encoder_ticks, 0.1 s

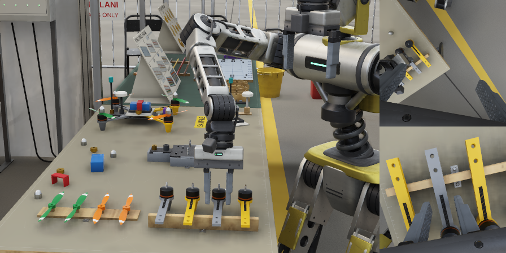R joints 106 3 -125 82 -71 49 21, 479 42 58, 14 16 -98, 76 -65 0, 36. L joints 152 40 -120 101 -44 97 -129, 358 187 374, 0 0 -100, 0 100 0, 110. Torso joints 420. Base. Camera 1303 1077 619, -56 -78 -28, -81 58 0
3259,2078,627,2984,1239,2607,2289,36,3780,2505,686,3198,1549,3156,586,110,420,0,0,2048

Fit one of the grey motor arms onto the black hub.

3235,2067,617,2965,1227,2593,2289,36,3780,2505,686,3198,1549,3156,586,110,420,0,0,2048
